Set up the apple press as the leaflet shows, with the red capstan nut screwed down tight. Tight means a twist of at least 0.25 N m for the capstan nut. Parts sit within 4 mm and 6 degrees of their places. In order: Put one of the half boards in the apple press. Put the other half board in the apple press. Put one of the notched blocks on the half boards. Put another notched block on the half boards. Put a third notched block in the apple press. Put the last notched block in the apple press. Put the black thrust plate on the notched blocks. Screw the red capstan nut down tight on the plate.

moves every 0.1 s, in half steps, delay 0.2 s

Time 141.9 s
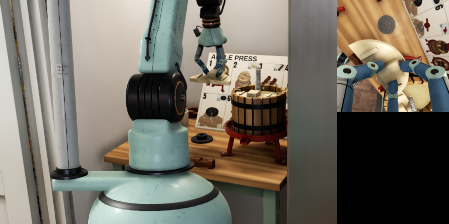C517 R537604713504600508600496503032t500475646i519511645m479513646e506515630

R617498469t500508497i495496498m509491495
R599508450
R580516439
R552522449
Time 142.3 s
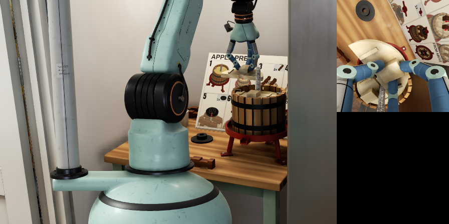C517 R563603708503600509600496503032t500475646i519510645m479512646e517519630

R530524463
R513516482
hold
hold
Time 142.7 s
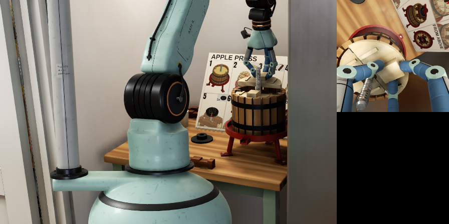C517 R571608699504600509600496503031t500475646i519510645m479512646e520518627

Rt500509497i495497498m508490496
R498502499
R497504497
R496504494498502499500
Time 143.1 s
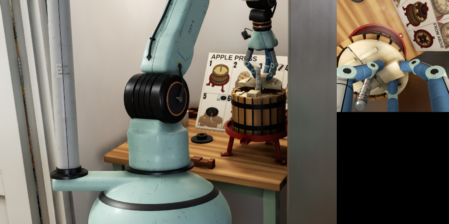C517 R571608699504600509600496503032t500475646i519510645m478512646e520518627

R498506495
R499508497
R499510497
R499510497
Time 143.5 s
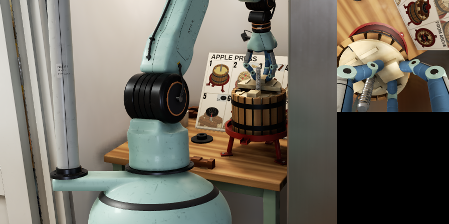C517 R570610698504600508600495502032t500475646i518510645m478512646e519517627

R499506497497500501500
R498508499497500503500
R499510502494500504500i497497499m510490495
R501510503494500504500
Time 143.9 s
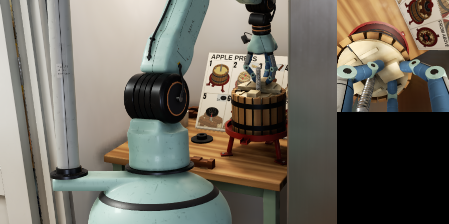C517 R570611698503600506600496502032t500475646i518511645m478512646e520518627

R501510503495500502500
R501510503495500502500
R501510503495500502500
R500512500497500503500
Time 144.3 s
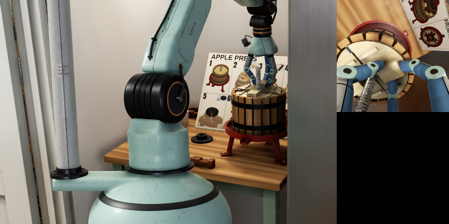C517 R570614698501600502600499503032t500475646i519510645m478512646e522521630

R500512500497500503500
R502508501
R502506501497500501500
R500504500
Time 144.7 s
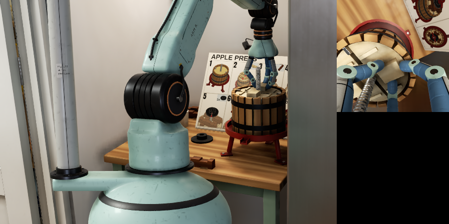C517 R570616698500600499600500503031t500475646i519510645m478512646e523524632

hold
R500500500
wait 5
Rt500505498i499499499m505495497
Rt500501500i499500500m501499500
Rt500498500i502501500m498501500
Rt500497500i503502500m497501500
hold
hold
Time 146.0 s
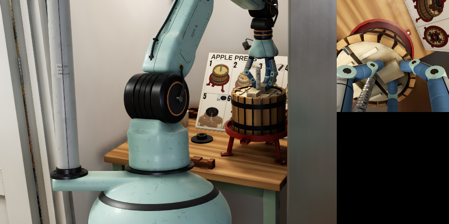C517 R570616698499600498600501503035t500473646i520511646m477513646e523524632

R500500500503500499500i503502500
R500498500i503502501m500501500
R500496500500500500500
R500496500
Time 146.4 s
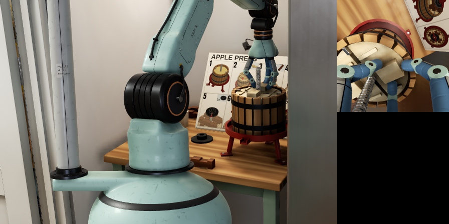C517 R570616698500600499600500503039t500471646i523513645m475513646e523523632

R500494500t500498500i502502500m498501500
R500486500
R498472499500498500500i502501500
R499454497500492500500
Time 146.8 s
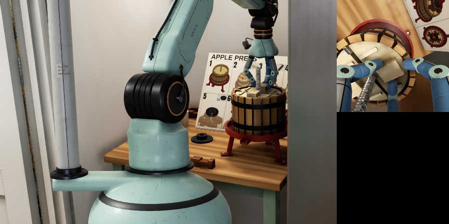C517 R570615698500600499600500503042t500470646i525514646m475514646e523523631

R493434492500486500500
R483416484500478500500
R470414473500470500500
R458434461500468500500
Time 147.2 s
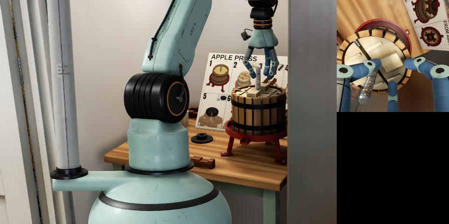C517 R568600696500600499599500513045t500470646i526515646m473515646e520518627

R442464454500466500500
R425496447500460500500
R415528444499454502500
R408554450499450502500
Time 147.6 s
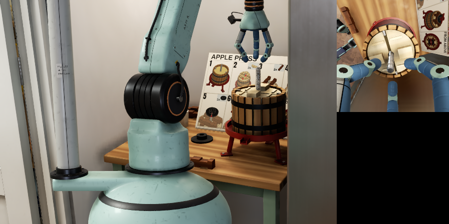C517 R556592687501600500592499539045t500470646i526515646m473515646e509507616

R410574462500448500500
R414586472500448500500
R418596478500452500500
R427602482500458500500
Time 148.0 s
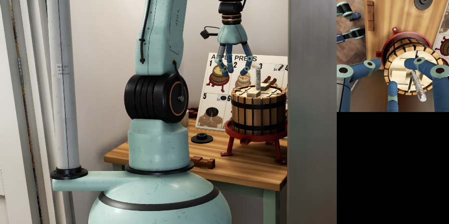C517 R537607677501600501570499572045t500470646i526515646m473515646e501502609

R434606486499466502500
R439610484499476502500
R446610482500488500500
R454604481502496501500
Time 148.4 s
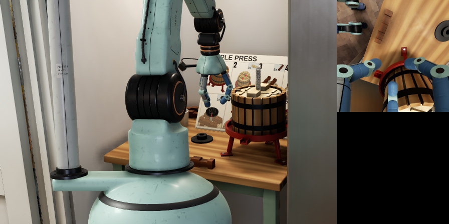C517 R522630673501600500549500587045t500469646i526515646m473515646e500505616

R464590482
R476568485
R485544489500500500500
R494520495
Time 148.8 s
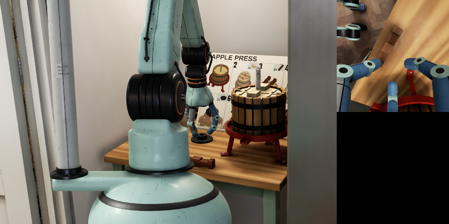C517 R514648670500600501547499588045t500469646i526515646m473515646e501512627

R499504497
hold
hold
R500516500
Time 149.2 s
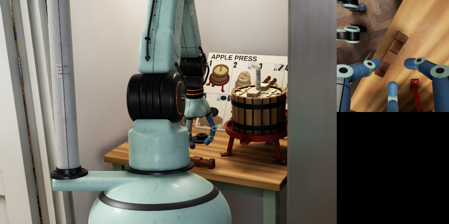C517 R513652669501600501547499588045t500469646i526515646m473515646e501513628

R500534500
R500546500499498502500
R500548500
R501540498
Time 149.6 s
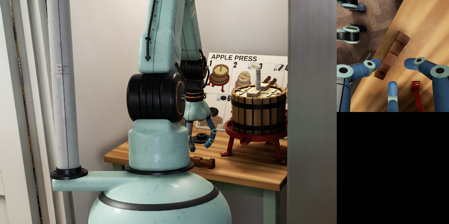C517 R513657669500600501547499588045t500469646i526515646m473515646e502517633

R500528500t500505500i495498500m504498500
R500516500t500511500i490495500m510495500
R500508500
Rt500502499i496498499m504498499
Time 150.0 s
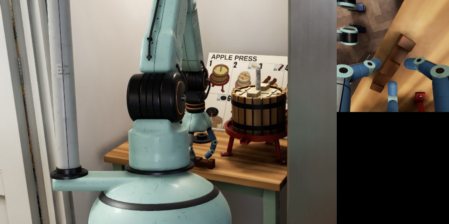C517 R513665668500600500546500589041t500472646i524514646m475514646e503521637

Rt500504497i496496497m504496497
Ri497495497m502496497
Rt500508498i496494498m504495498
hold
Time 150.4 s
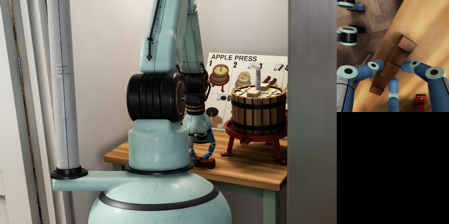C517 R513665668500600500546500589029t500475646i518512645m482512645e503522637

Ri495496498m505496498
hold
hold
R500474500
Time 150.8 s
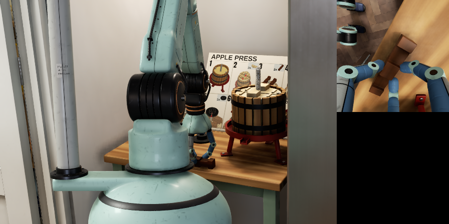C517 R513665668500600500546500589027t500476647i516512645m484512645e503522637

R503448499
R503426497
R506410496
R512392497
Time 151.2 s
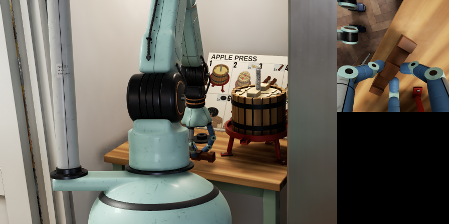C517 R513655668500600501546500589026t500476647i515512645m484512645e502515630

R522380495498494499500
R534380493498478499500
R546384490498462499500
R564392489498448499500
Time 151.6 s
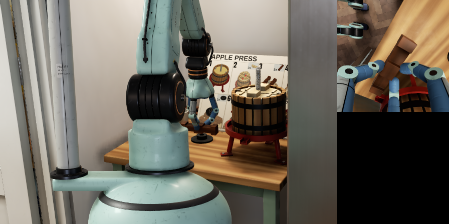C517 R518631667500600500540500592026t500476647i515512645m484512644e498503612

R579406490496438498500
R596424491497430497500
R608442494497424497500
R616460500497422497500
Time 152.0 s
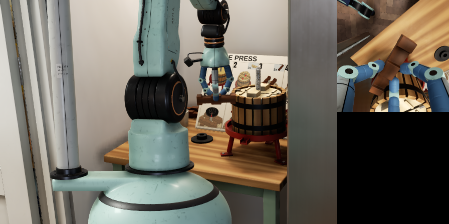C517 R535610665501600500496500600026t500476647i515512645m484512644e498499602

R619472508496424498500
R619478523495426498500
R613480542497430497500
R588484557497442497500
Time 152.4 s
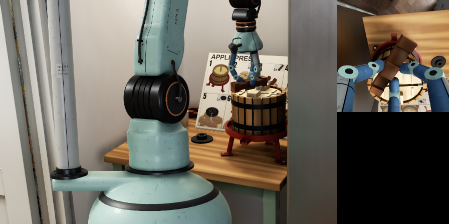C517 R560602667502600499442502582026t500476647i515512645m484512644e507502608

R559494564497456497500
R526512560499468497500i498495499m502495499
R503530547501476498500
R487542529501482498500
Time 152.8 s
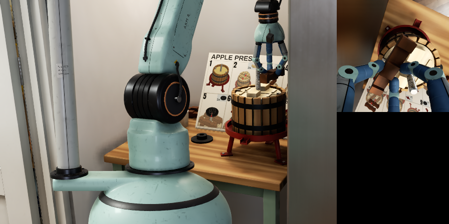C517 R573602681504600498416504554026t500476647i515512645m484512645e517511618

R483542514500488500500
R489526506500494500500
hold
hold
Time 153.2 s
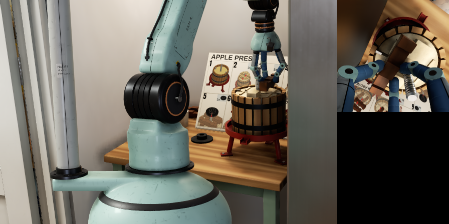C517 R571609684504600498412505548026t500476647i515512645m484512645e518513622

hold
R500502500
R499506497498500499500
R499510497
R496510500498500499500
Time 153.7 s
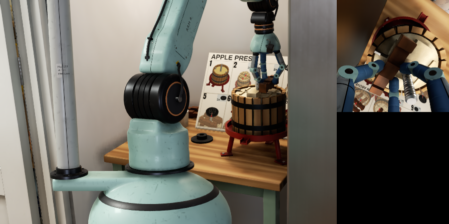C517 R571609684505600498412505548026t500476647i515512645m484512645e518513622

R494508504
R491506505
R491504505
R494506504
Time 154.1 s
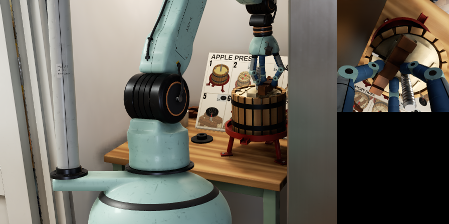C517 R569611684505600497412506548026t500476647i515512645m484512645e518514623

R497508501
R501510498
R503510499
R503508499
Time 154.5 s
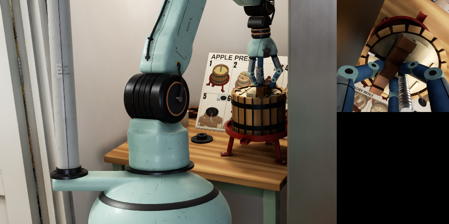C517 R569613685505600497412506548026t500476647i515511645m484511645e518514623

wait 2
Rt500504498i499497499m501497499
Rt500501500i500499500m500499500
Rt500498500i502501500m498501500
Rt500497500i504502500m496502500
hold
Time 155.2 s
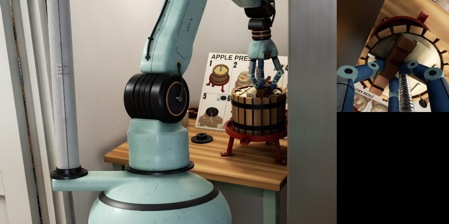C517 R569614684505600497412506548027t500474647i515512645m484512645e518515624

Ri502501500m498501500
hold
Ri502501501
hold
R500498500
hold
R500496500
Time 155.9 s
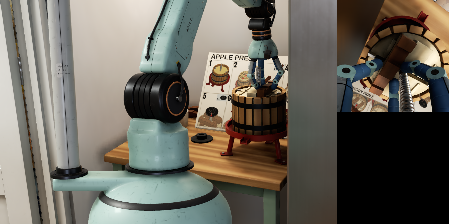C517 R569614685505600497412506548033t500472647i518513645m481513645e518515624

R500492500t500497500i507503501m495502501
R500486500i507502501m493502502
R500472500
R497454501m496501501
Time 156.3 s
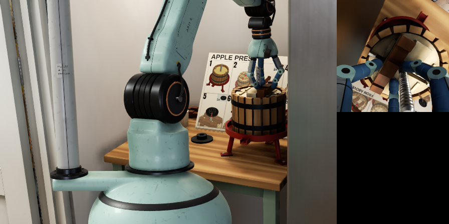C517 R569612684505600497412506548040t500470647i523515646m478514646e518514623

R494434504500504500500t500498499i503501500m496501500
R489412510502510501500t500498500i503501500m497501500
R478414519502520501500
R467432529503536503500
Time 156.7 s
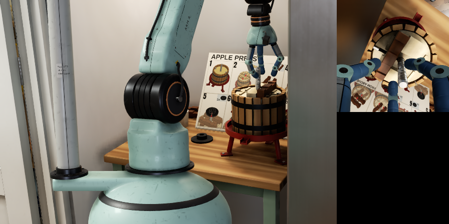C517 R568598686505600497414506551047t500468646i527516646m473516646e515511620

R456464539505550504500
R442498551506560505500
R431526556505552504500
R424550556503528503500
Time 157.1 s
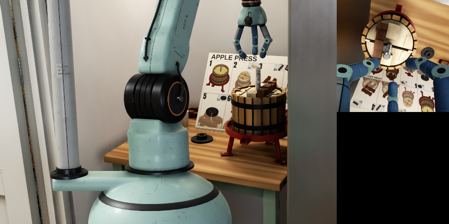C517 R558589694502600500437502578049t500467647i528516646m472516646e512511621

R430562548501510503500
R447564529
R468552512502500501500
R488526503
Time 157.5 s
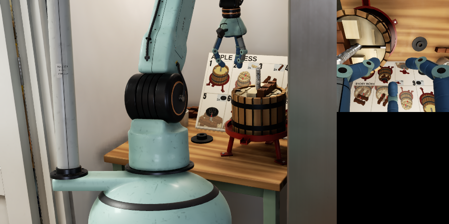C517 R543601704500600500448500585049t500467647i528516646m472516646e509514627

hold
hold
hold
R500500500
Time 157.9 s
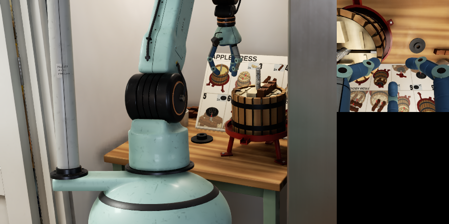C517 R542604704500600501448500585049t500467647i528516646m472516646e508514628

B503500501
B511502503
B524505507
B538507511
B549509515
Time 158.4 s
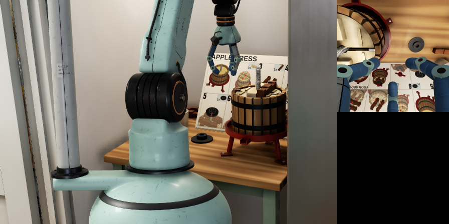C517 R540604709500600501447499585049t500467647i528516646m472516646e507514633

B556510517
B559511517
B559511517
B555510517
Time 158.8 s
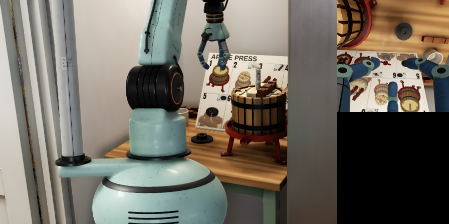C517 R532604735500600501443499582049t500467647i528516646m472516646e503514657

B549509515
B540508512
B527505508
B513502504
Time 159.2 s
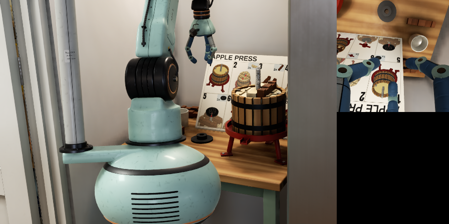C517 R522605762500600500439500579049t500467647i528516646m472516646e497514680

hold
hold
hold
hold
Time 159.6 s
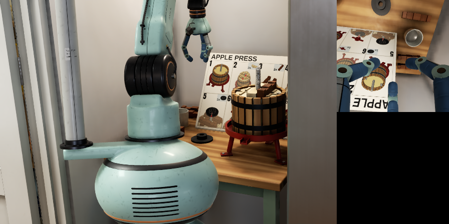C517 R521604763500600501438499579049t500467647i528516646m472516646e496514684

hold
hold
R497502501t500502500i499499500m501500500
R485512513500502500500t500504499i497498499m503498499
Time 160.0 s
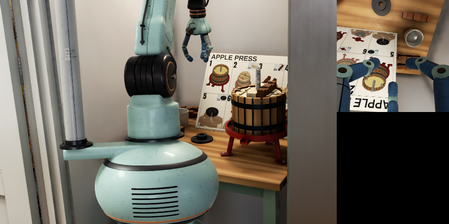C517 R521604763500600501438499579049t500467647i528516646m472516646e496514683

R472524529500506500500t500507498i492495498m508496498
R458540549500522500500t500501500i499500500m500500501
R449556565500542500500t500498501i502501501m498501501
R451572574500560500500
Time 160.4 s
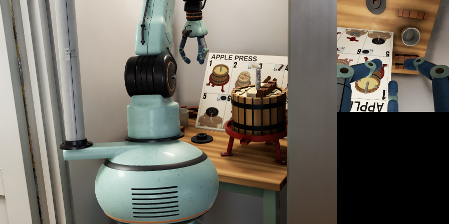C517 R516610769500600501445500583038t500472646i523513645m477514646e495519689

R462584579500574500500t500498500
R478590578502582501500
R493596569502580501500
R508602556502574501500
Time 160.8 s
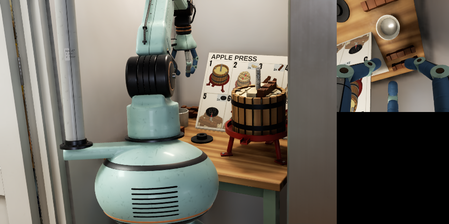C517 R507627785501600500494501600046t500469647i527515647m473515647e494537704

R516600542502564501500
R520582524502544501500
R518562508502526501500
R511532500503512499500
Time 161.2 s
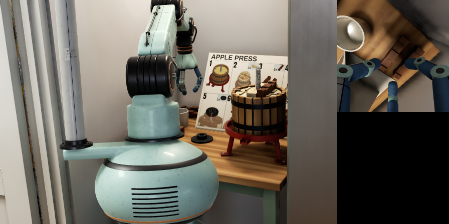C517 R509648795500600499539501592046t500469646i527515647m473516647e496558714

R504510500
hold
hold
R502516501
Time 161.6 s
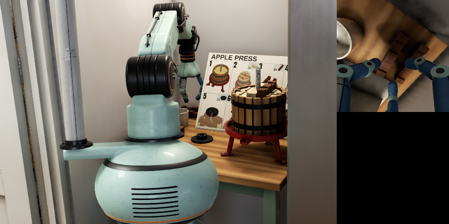C517 R511652795500600500544500590046t500469646i527515647m473516647e497560714

R504536500
R504548500
R502550501
R500544500
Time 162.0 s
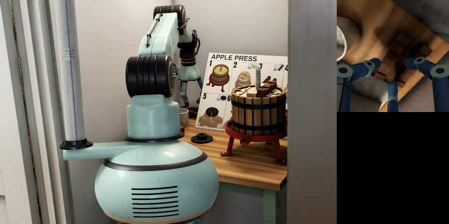C517 R511659795500600500544500590046t500469646i527515647m473516647e497563715

R500532500t500506500i495497500m505497500
R500518500t500512500i490494500m510494500
R500508500t500507500i495497500m505497500
Rt500503499i495497498m506497498
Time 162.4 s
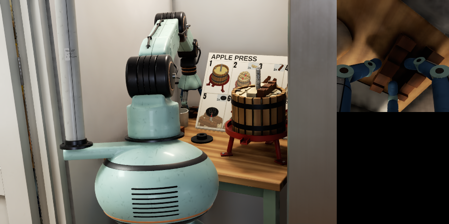C517 R511665795500600500544500590037t500474647i523513647m477513647e498568716

Rt500504497i494496496m506495496
Ri494496497
Rt500507498i494495498m506495498
hold
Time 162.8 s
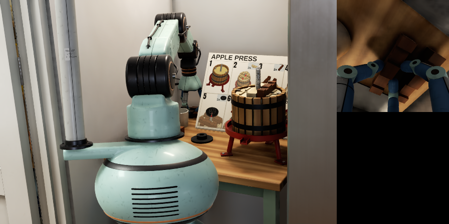C517 R511666795500600500544500590029t500475646i518512645m483511645e498568716

Ri497496499
Rm503496499
hold
R500496500
R500476500
R499452497
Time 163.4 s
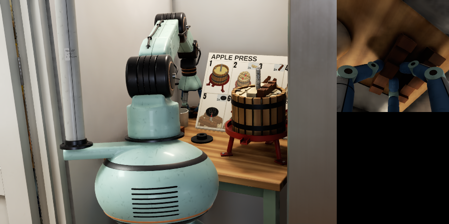C517 R511665795500600500544500590026t500475647i516511645m484511645e498568716

R497426497i499495499m502495498
R495408496499500502500
R492394490499504502500
R489382482500512500500
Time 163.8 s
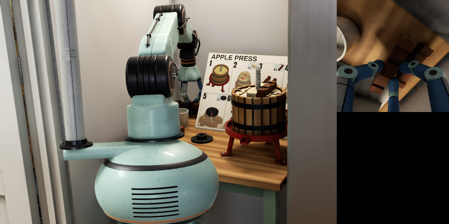C517 R511651794500600500544500590026t500475647i516511645m484511645e497558714

R484378473500526500500
R479382464499540502500m500495499
R477390450499550502500
R475398434498558499500
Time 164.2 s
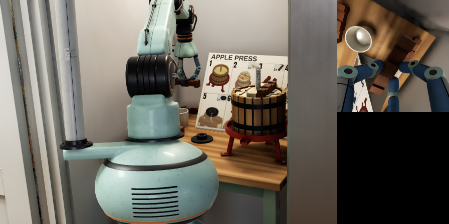C517 R507625789500600501560499580026t500475647i516510645m484511645e494539705

R478416413498564499500
R485434397499570502500
R503456387499570502500
R518472381497572501500
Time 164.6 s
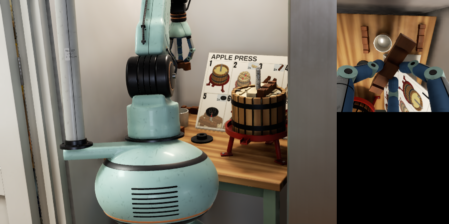C517 R503606771500600501590499543027t500475647i516510645m484511645e491517688

R536484382497570501500
R550488384497568501500
R561492389497564501500t500508497i500495499m500495499
R568496393497558501500
